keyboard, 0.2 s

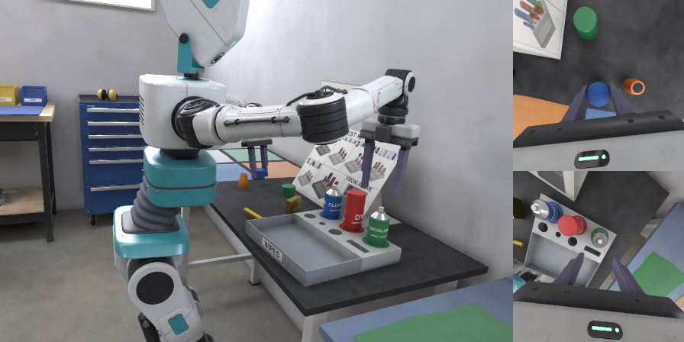R 334 285 920, 0 100 0, 74 0 -68, 70. L 47 447 1496, 16 97 -18, -74 0 -68, 49. Base. Camera 489, 2 28 96, 100 -8 0

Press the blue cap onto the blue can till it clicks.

L> d1 r33 s2 x1
